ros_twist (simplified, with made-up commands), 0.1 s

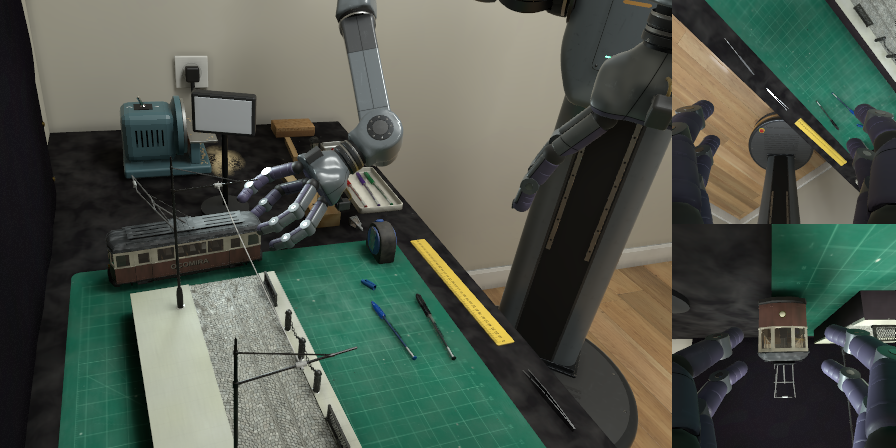R 527 -527 86, 66 -53 -53, 63 78 0, 90, tips 22 -54 176, 22 55 176, -22 55 176, -22 -55 176. L 658 -9 340, 0 0 -100, 0 -100 0, 151, tips 22 88 176, 22 -88 176, -22 -88 176, -22 88 176. Camera 1276 -63 625, -79 -33 -52, -44 89 9

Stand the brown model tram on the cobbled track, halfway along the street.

right_twist: {linear: {x: 0.069, y: -0.056, z: -0.053}, angular: {x: 0.00, y: 0.00, z: 0.00}}
right_gripper: {position: 0.084}
right_thumb: {thumb_x: 0.000, thumb_y: 0.000, thumb_z: 0.000}
right_index: {index_x: 0.000, index_y: -0.010, index_z: 0.000}
right_middle: {middle_x: 0.000, middle_y: -0.010, middle_z: 0.000}
right_ring: {ring_x: 0.000, ring_y: 0.009, ring_z: 0.000}
left_twist: {linear: {x: 0.000, y: 0.000, z: 0.000}, angular: {x: 0.00, y: 0.00, z: 0.00}}
left_gripper: {position: 0.151}
left_thumb: {thumb_x: 0.000, thumb_y: 0.000, thumb_z: 0.000}
left_index: {index_x: 0.000, index_y: 0.000, index_z: 0.000}
left_middle: {middle_x: 0.000, middle_y: 0.000, middle_z: 0.000}
left_ring: {ring_x: 0.000, ring_y: 0.000, ring_z: 0.000}
